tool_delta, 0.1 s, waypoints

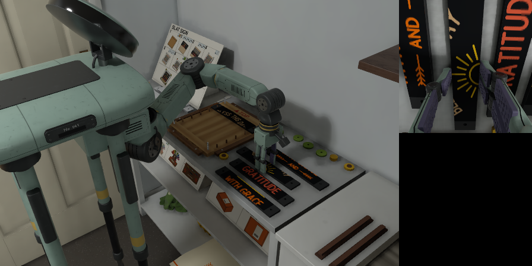R 195 828 1052, 0 100 0, -81 0 -59, 44. Base. Camera 848, -3 55 84, 100 5 0

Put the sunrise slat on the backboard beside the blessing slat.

R496497485500499501494 B500500500
